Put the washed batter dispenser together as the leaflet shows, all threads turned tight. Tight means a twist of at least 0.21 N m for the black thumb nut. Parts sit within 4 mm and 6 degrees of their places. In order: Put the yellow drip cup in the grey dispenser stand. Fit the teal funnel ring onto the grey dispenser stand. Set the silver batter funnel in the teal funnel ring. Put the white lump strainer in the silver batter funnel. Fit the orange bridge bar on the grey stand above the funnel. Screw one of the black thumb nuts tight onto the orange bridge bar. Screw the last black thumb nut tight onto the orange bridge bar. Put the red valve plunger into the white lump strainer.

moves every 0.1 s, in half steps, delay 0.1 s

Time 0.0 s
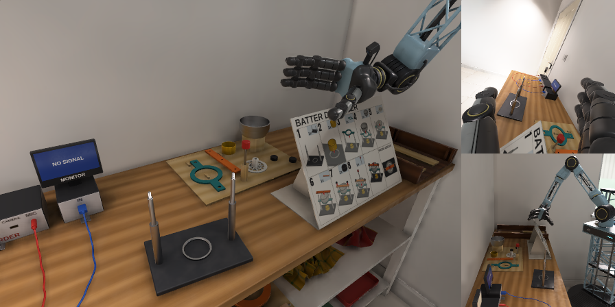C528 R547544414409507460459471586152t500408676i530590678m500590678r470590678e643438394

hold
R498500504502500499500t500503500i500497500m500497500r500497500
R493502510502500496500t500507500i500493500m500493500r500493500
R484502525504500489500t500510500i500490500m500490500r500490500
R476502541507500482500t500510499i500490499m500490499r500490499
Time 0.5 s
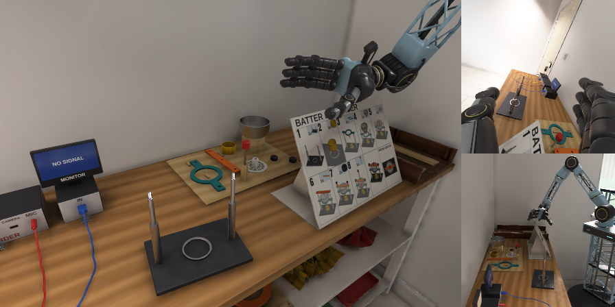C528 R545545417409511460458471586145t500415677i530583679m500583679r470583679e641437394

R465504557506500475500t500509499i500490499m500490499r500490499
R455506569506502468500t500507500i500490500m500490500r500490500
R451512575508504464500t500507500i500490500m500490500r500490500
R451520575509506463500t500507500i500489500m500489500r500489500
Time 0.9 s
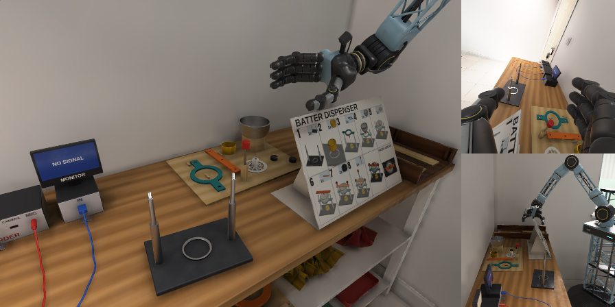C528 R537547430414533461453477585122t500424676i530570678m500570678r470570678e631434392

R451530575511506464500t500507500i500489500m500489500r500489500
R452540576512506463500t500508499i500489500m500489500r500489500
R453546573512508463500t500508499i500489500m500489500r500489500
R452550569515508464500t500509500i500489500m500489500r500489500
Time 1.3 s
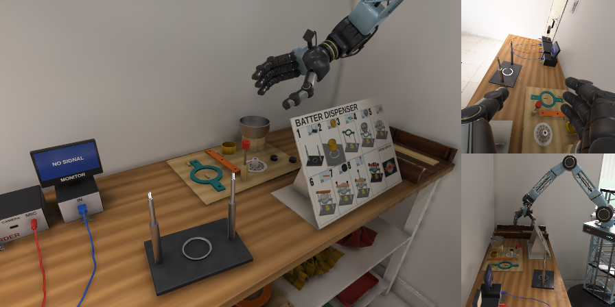C528 R527555447425557467450483585099t500433676i530556678m500556678r470556678e618437393

R453556568515508464500t500509500i500489500m500489500r500489500
R455562567517508462500t500510500i500495500m500495500r500495500
R455564564518506464500t500511500i500496500m500496500r500496500
R456566561519506466500t500510500
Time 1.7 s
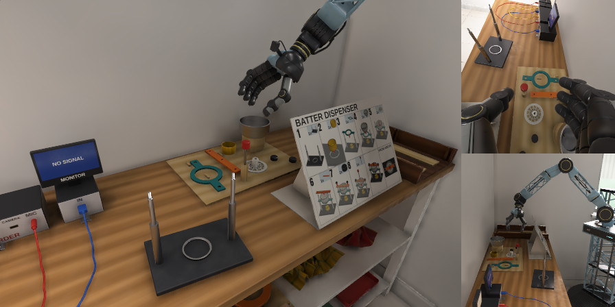C528 R517568461441577477450487586080t500444676i530547678m500547678r470547678e601443396

R456570561522506466500t500499500i500499500m500499500r500499500
R457572560522506466500t500510499i500493499m500493499r500493499
R461574557522504466500t500502500i500499500m500499500r500499500
R462574556522502466500t500505500
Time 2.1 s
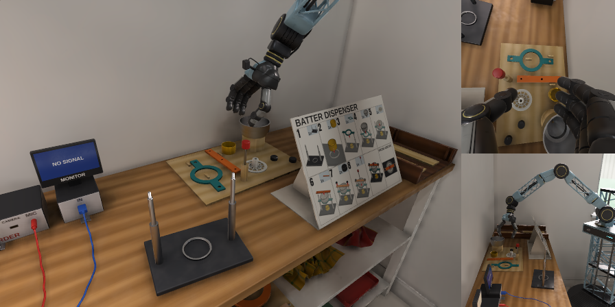C528 R509581472458590488450488586070t500450676i530543678m500543678r470543678e586450396

R465576557523502468500
R469576556523502468500
R476568551520502470500
R481558542519500476500
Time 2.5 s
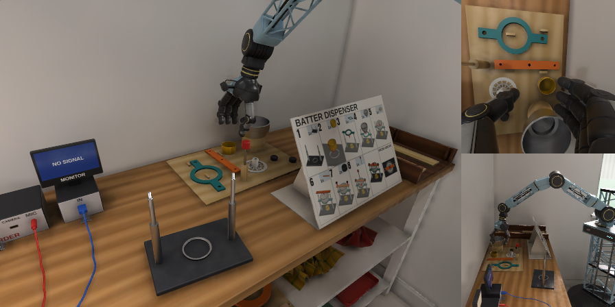C528 R502596485480598503447487584069t500452676i530545678m500545678r470545678e566466396

R490542530514500482500
R494528519509500488500
R498516511505500494500
hold
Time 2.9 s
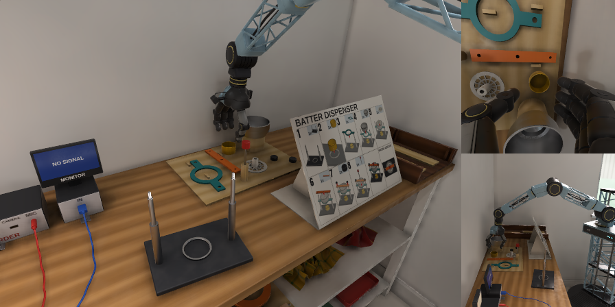C528 R500604491492599511446487583069t500452676i530545678m500545678r470545678e554479395

hold
hold
hold
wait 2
R498506501
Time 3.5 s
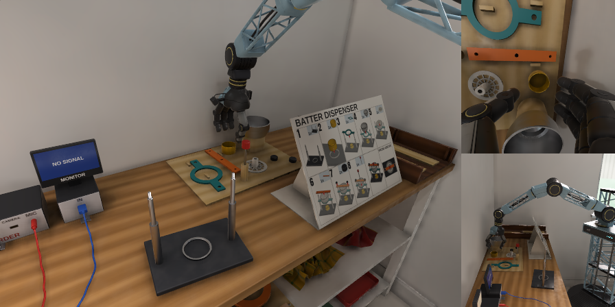C528 R500604491492599511446486583069t500452676i530545678m500545678r470545678e554479394

R497516502
R494530505
R492538506502500499500
R491540504
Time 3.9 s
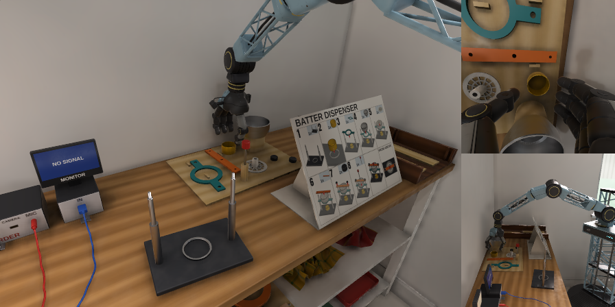C528 R499610492493599511445486583069t500452676i530545678m500545678r470545678e552484396

R492538503
R495532504
R500528503
R498520501
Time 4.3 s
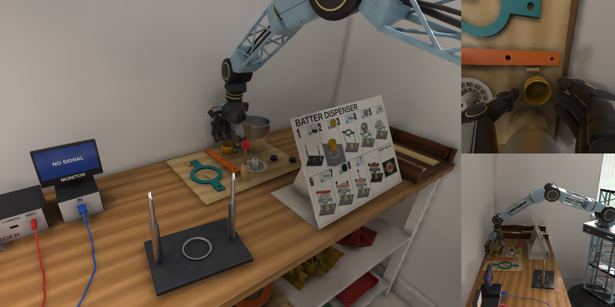C528 R498617493493599512445486583069t500452676i530545678m500545678r470545678e551488397

R500516500
hold
R500502500
hold
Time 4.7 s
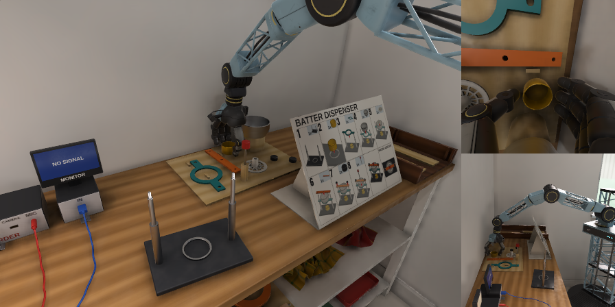C528 R498619493493599512445486583069t500452676i530545678m500545678r470545678e551491398

hold
Rt500508500m500495500
Rt500503502m500497501
Rt500512498m500493499
Rt500512498m500493499
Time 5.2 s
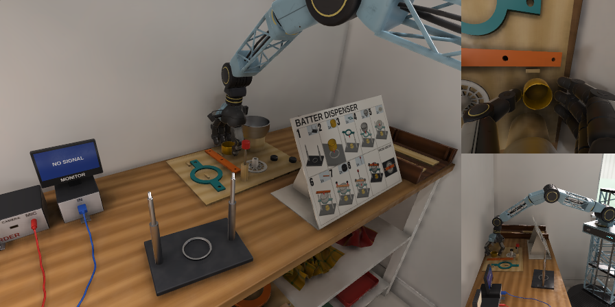C528 R498619493493599512445486583060t500457677i530545678m500541678r470545678e551491398

Rt500512497m500493499
Rt500511498m500493499
Rt500511497m500493499
Rt500511497
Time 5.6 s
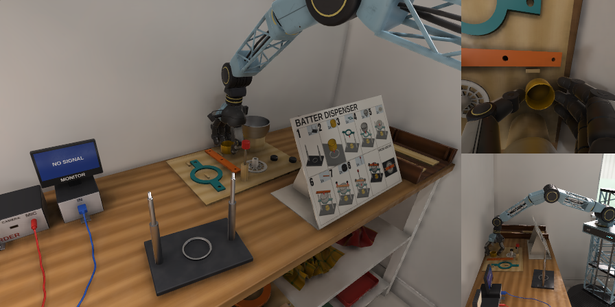C528 R498619493493599512445486583051t500465675i530545678m500540678r470545678e551491398

hold
Rm500490498
Rt500508498
hold
R500498500
R500490500
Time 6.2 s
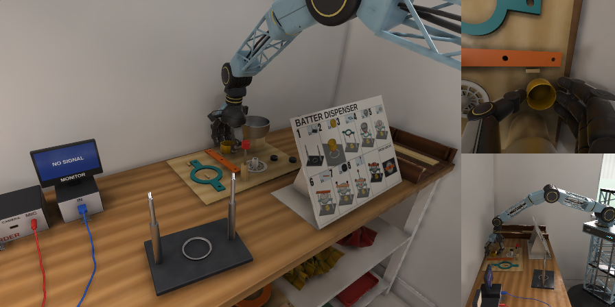C528 R498619493493599512445486583051t500467674i530545678m500542678r470545678e551491398

R500480497
R496466485
R493458468502502499500e485456466
R483462438
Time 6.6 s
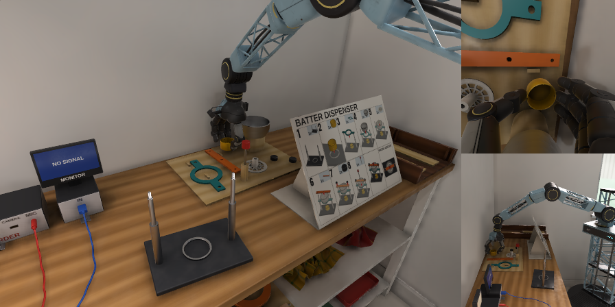C528 R497613490493599512446486583051t500467674i530545678m500542678r470545678e550484394

R475472411502502496500
R473482398
R472486393
R472488393500500497500
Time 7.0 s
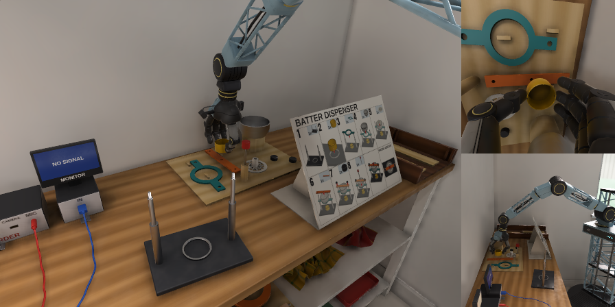C528 R492608469494599514447485583051t500467674i530545678m500542678r470545678e545471380

R472486393
R472488390499500496500
R478488391501498494500
R478488391
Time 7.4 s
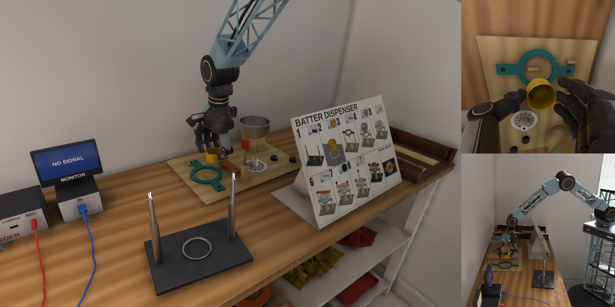C528 R486606446496599515446485583051t500467674i530545678m500542678r470545678e540462364

R478486391500498497500
R481486392500498497500
R484486392500498497500e487470420
R487488390500496497500
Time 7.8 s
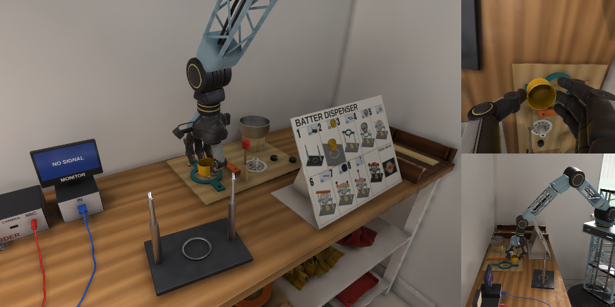C528 R482603423497599516444485582051t500467674i530545678m500542678r470545678e537454348

R490488390500494497500
R492488393
R495490391499496498500
R497494390499494498500
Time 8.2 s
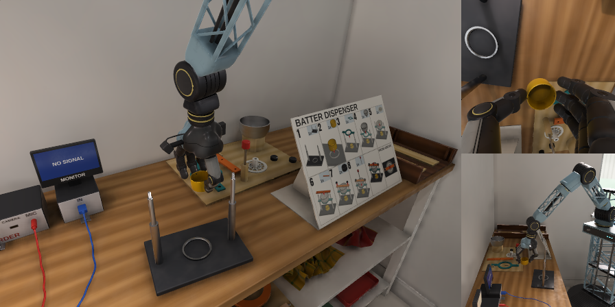C528 R480600400497599516442485580051t500467674i530545678m500542678r470545678e537447332

R501500389497494500500
R502508393497494502500
R505520401497494502500
R506530418495496504500
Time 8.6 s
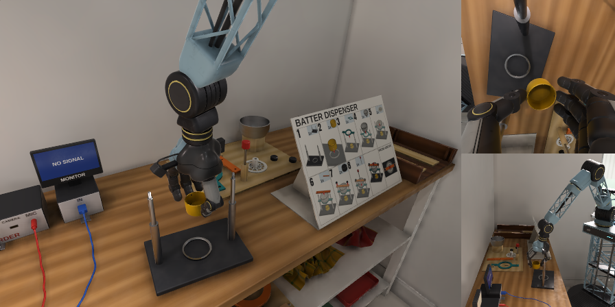C528 R481602377495599515438485577051t500467674i530545678m500542678r470545678e539443321

R506536438495498506500
R505530464495500506500
R504520482
R502510493
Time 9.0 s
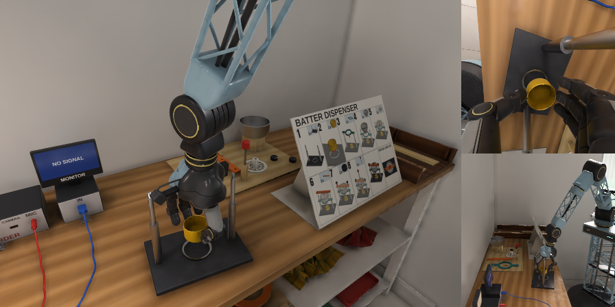C528 R482609367492599512438485577051t500467674i530545678m500542678r470545678e539443321

hold
R500500500498500501500
hold
hold
